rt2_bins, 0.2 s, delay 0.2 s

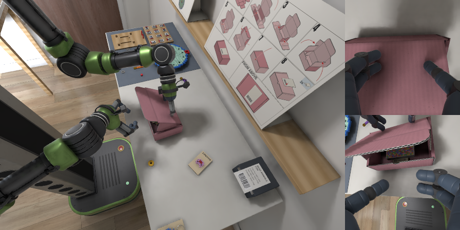R 321 -51 153, 62 25 -74, 9 -96 -24, 40, tips 0 -29 129, 12 28 131, -12 29 131. L 489 -13 111, 3 0 -100, -10 -100 0, 70, tips 0 44 144, 12 -43 146, -12 -43 145. Base. Camera 346 -415 723, 20 49 -85, 95 -32 3

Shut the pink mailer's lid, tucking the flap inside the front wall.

0 131 140 142 126 154 133 174 128 128 128 128 128 128 128 128 128 128 128 128 128 128 128 113 128 128 128 128 128 128 128 128 128 128 128 128
